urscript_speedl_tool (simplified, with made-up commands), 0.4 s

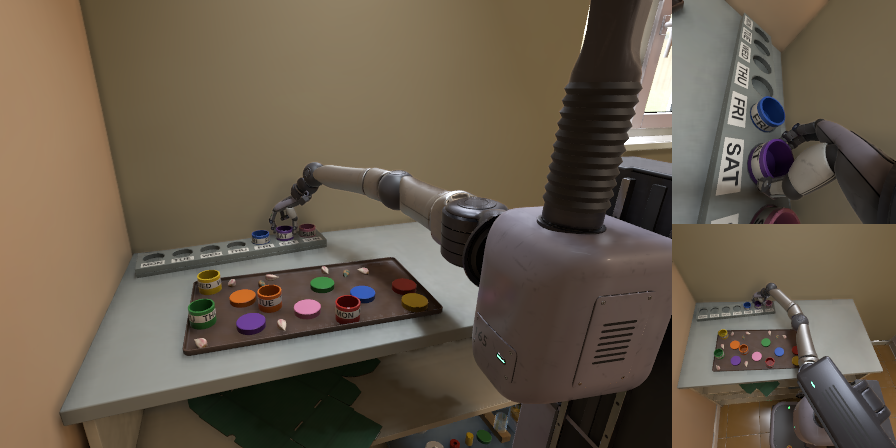R -156 411 1057, 0 100 0, -95 0 30, 45, tips 13 10 105, 20 67 105, 5 67 105, -8 36 47. Base. Camera 461, 0 35 94, 100 0 0

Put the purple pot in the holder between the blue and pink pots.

speedl(in_tool([0.000, 0.000, 0.007, 0.00, 0.00, 0.00]), a=5)
rq_move(160)
set_thumb([0.000, 0.000, 0.000])
set_index([0.000, 0.000, 0.000])
set_middle([0.000, 0.000, 0.000])
set_ring([0.000, 0.000, 0.000])
set_base([0.000, 0.000, 0.000])
